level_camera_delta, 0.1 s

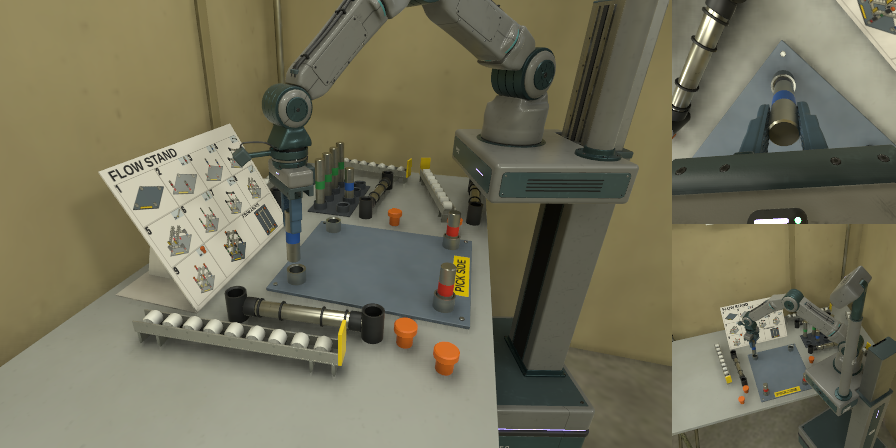R -87 337 709, -1 100 0, -46 0 89, 27. Base. Camera 1227, 0 43 90, 100 0 0

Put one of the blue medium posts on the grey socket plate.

R503518501500499500490 B500500500
